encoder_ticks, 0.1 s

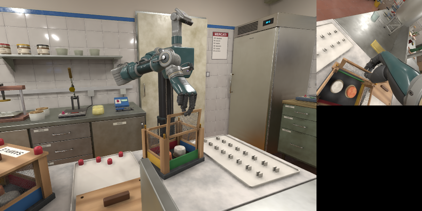R joints 36 66 -30 99 60 -72 23, 549 -369 251, -10 0 -99, 99 -2 -10, 2, tips 15 37 125, 24 53 126, 7 55 126, -10 41 61, -22 40 55. Torso joints 891. Base. Camera 1026 -808 406, -82 53 -19, 55 84 -2
2462,2796,1705,3175,2733,1224,2305,2,15,37,125,24,53,126,7,55,126,-10,41,61,-22,40,55,891,0,0,2048

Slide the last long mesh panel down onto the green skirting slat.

2453,2803,1709,3181,2734,1234,2309,0,16,44,123,23,51,125,6,52,124,-10,41,61,-21,40,55,891,0,0,2048
